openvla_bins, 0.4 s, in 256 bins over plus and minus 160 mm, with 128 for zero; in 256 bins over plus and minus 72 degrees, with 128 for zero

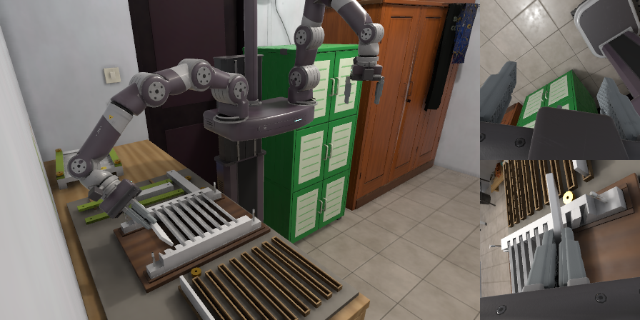R -237 164 778, 76 65 0, -64 75 -18, 7. L 445 -219 1086, 2 92 39, -99 -5 16, 94. Base. Camera 592, -2 -92 -39

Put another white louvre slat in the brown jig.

118 126 137 130 129 125 0 128 128 128 128 128 128 255 128 128 128
